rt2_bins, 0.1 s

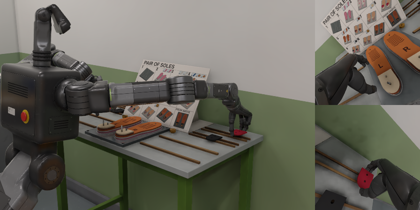R 707 -412 32, 0 -1 -100, 100 -6 0, 59, tips 15 10 124, 24 84 126, 6 84 125, -9 40 59, -21 39 54. L 395 99 89, 0 -2 -100, -100 0 0, 73, tips 15 -3 125, 24 -90 126, 7 -91 125, -10 -41 64, -21 -39 58. Base. Camera -690 -1274 582, 70 67 -26, 69 -72 -1

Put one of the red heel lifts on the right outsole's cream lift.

0 118 137 135 128 128 129 139 128 128 128 128 128 128 128 128 128 128 128 128 128 128 128 141 142 127 129 128 128 61 128 128 128 128 128 128 128 128 128 128 128 128 128 128 129 128 128 128
